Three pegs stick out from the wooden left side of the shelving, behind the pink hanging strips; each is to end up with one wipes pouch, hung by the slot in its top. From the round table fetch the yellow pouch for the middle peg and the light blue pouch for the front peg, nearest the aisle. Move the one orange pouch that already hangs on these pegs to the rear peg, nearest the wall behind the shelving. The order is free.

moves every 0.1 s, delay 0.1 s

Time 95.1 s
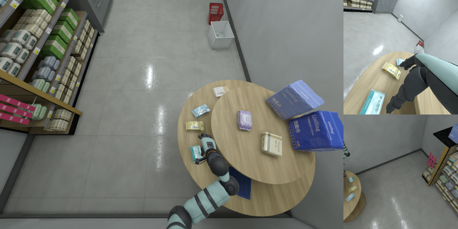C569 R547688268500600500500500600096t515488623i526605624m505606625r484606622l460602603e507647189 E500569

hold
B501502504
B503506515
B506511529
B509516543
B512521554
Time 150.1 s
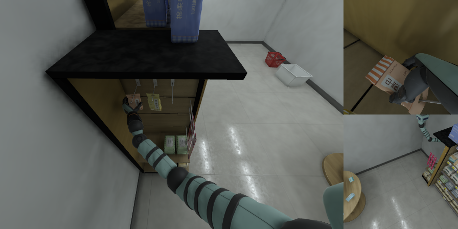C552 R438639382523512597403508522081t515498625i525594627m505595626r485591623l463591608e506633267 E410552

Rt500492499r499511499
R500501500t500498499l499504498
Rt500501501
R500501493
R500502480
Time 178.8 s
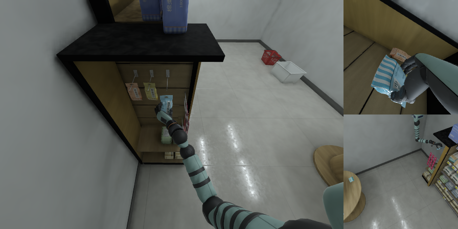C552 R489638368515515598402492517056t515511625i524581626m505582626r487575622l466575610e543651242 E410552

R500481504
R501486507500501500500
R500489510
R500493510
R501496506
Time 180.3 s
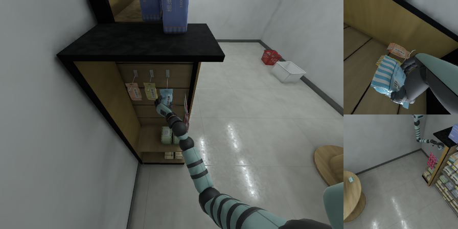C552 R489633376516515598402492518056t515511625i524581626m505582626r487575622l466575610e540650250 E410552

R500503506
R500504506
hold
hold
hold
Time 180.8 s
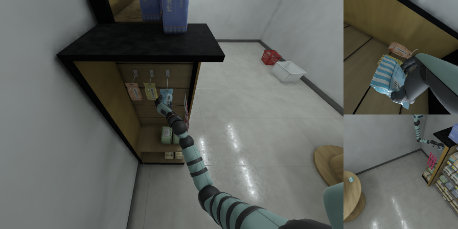C552 R489634378516515598402492518056t515511625i524581626m505582626r487575622l466575610e540649252 E410552

hold
R500502504501500500500
R500504507503500500500
R500505509506500500500
R500505509509500500500
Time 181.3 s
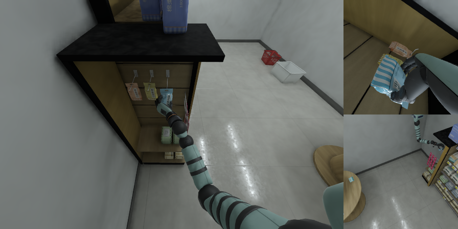C552 R489635380516511598402491517056t515511625i524581626m505582626r487575622l466575610e540649253 E410552

R500505509510500500500
R500505509510500500500
R500505510509499500500
R501504511509500500500
R501503512510500500500
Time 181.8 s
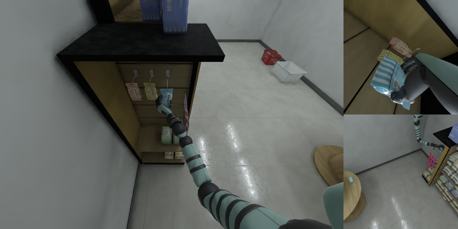C552 R489638386516491598402488515056t515511625i524581626m505582626r487575622l466575610e539648256 E410552

R500504512509500500500
R500503513506500500500
R499501515
R500500516501500500500
R500500516
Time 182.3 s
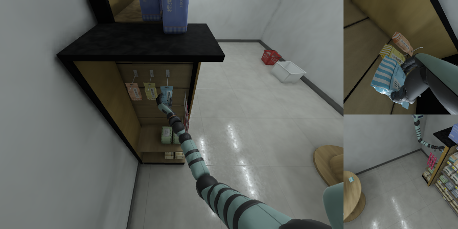C552 R489638393516482597402486514056t515511625i524581626m505582626r487575622l466575610e538646261 E410552

R500500516
R500500515501500499500
R500500509
hold
hold
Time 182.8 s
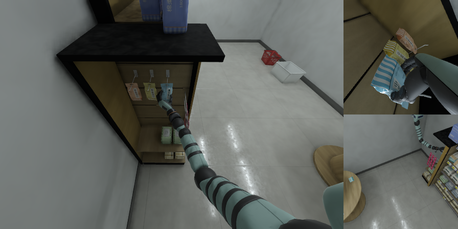C552 R489638400516480597402487514056t515511625i524581626m505582626r487575622l466575610e537642269 E410552

hold
hold
Rt500504500i500498500m500498500
Rt500498501i500504501m500504500r499507501l499507500
Rt500487501i501513501m500514500r498517501l497516498
Rt500483499i501516500m500519499r498522500l496520497
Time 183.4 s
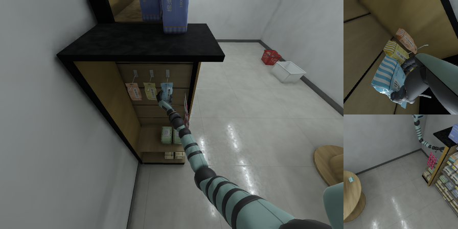C552 R489638400516480597402487514062t515508625i524584626m505585626r486578623l465578610e537643269 E410552

Rt500485498i502516499m500516499r498519499l496518495
Rm500509499r499512498
Rt500497499m500502499
hold
R500500497i500499500m500499500r500501500
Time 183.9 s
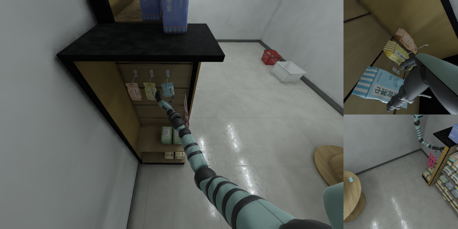C552 R489638400516480597402487514096t515491624i526603625m505603625r484601622l461599605e537643269 E410552

R500501486
R500503475
R500503469
R500502468499499500500
R502502464497498498500t500499500i500501500m500501500r500501500
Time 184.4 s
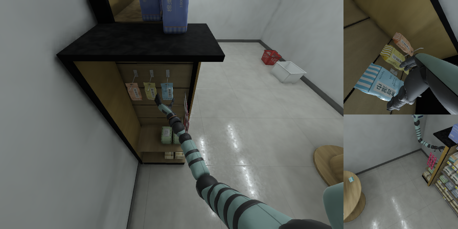C552 R489639390516480597402487513095t515492624i526602625m505602625r484602622l461599605e538647260 E410552

R503502459494496496500t500500501r500500501
R504501456492494496500t500498499i500502499m500503500r500502500l500502499
R505501456491494495500t499500500i500499500m500501500r500501500l500501500
R505502457491494494500t500498499i500503499m500503500r500503500l499503499
R504501463492494495500
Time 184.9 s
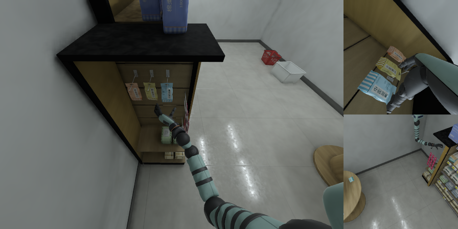C552 R491641365505494600400496505096t515490623i526603625m505604625r484604622l461600604e547652236 E410552

R502500479495496497500r500502500
R501500495
hold
hold
hold
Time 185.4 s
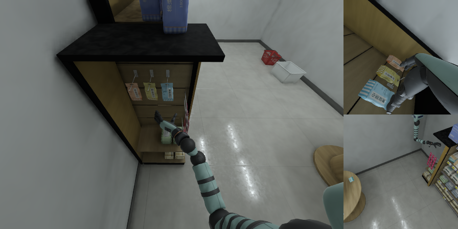C552 R491641357501500600400500501096t515488623i526606624m505606625r484606622l461601604e548653232 E410552

hold
hold
hold
hold
hold
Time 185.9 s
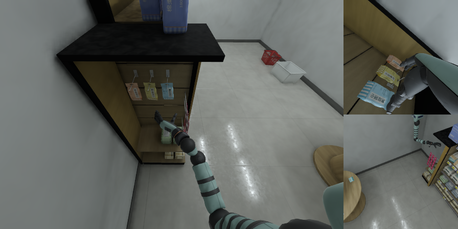C552 R491641357501500600400500501096t515488623i526606624m505606625r484606622l461601604e548653232 E410552

hold
hold
hold
hold
hold
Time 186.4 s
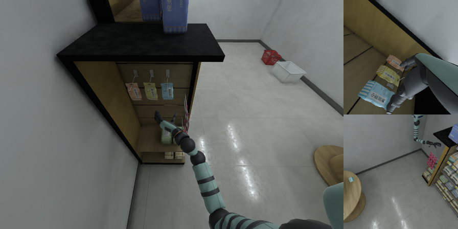C552 R491641357501500600400500501096t515488623i526606624m505606625r484606622l461601604e548653232 E410552

hold
hold
hold
hold
hold
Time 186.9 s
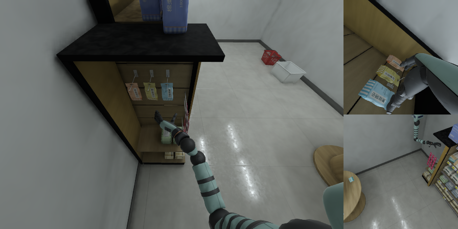C552 R491641357501500600400500501096t515488623i526606624m505606625r484606622l461601604e548653232 E410552

hold
hold
hold
hold
hold
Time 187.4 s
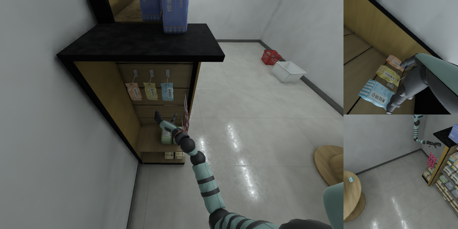C552 R491641357501500600400500501096t515488623i526606624m505606625r484606622l461601604e548653232 E410552

hold
hold
hold
hold
hold
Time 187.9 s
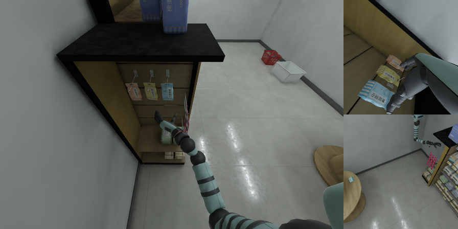C552 R491641357501500600400500501096t515488623i526606624m505606625r484606622l461601604e548653232 E410552

hold
hold
hold
hold
hold
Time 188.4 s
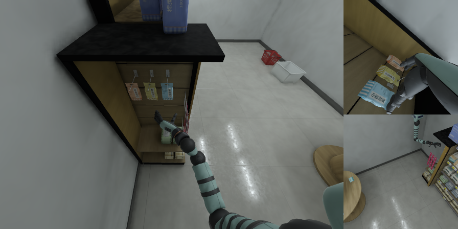C552 R491641357501500600400500501096t515488623i526606624m505606625r484606622l461601604e548653232 E410552

hold
hold
hold
hold
hold
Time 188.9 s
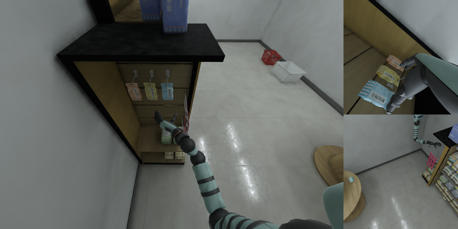C552 R491641357501500600400500501096t515488623i526606624m505606625r484606622l461601604e548653232 E410552

hold
hold
hold
hold
hold
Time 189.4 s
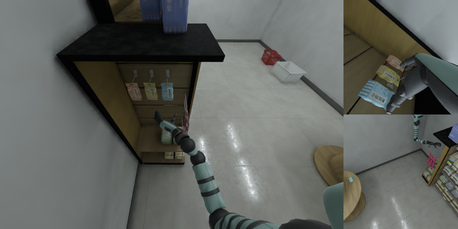C552 R491641357501500600400500501096t515488623i526606624m505606625r484606622l461601604e548653232 E410552

hold
hold
hold
hold
hold
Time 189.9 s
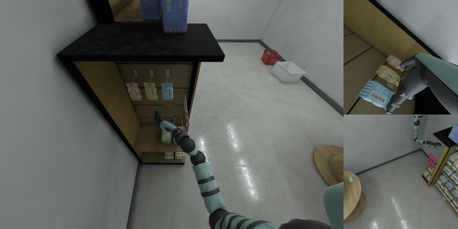C552 R491641357501500600400500501096t515488623i526606624m505606625r484606622l461601604e548653232 E410552

done
